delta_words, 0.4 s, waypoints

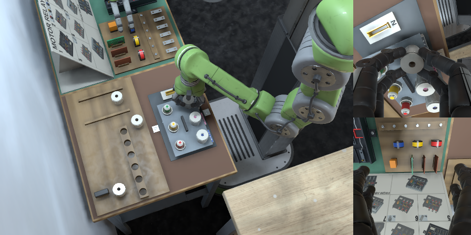R -178 1053 805, 0 100 0, 33 0 -94, 126, tips 18 -74 147, 18 74 147, -18 74 147, -18 -74 147. L 49 1191 545, 0 100 0, 99 0 -10, 18, tips 19 17 146, 18 -17 146, -18 -16 146, -18 16 146. Base. Camera 1261, 1 93 37, 100 -1 0

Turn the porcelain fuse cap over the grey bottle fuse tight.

R right 0 L right 0 cw 54 close 15t499494498i500509497m500511496r500491497 B500500500
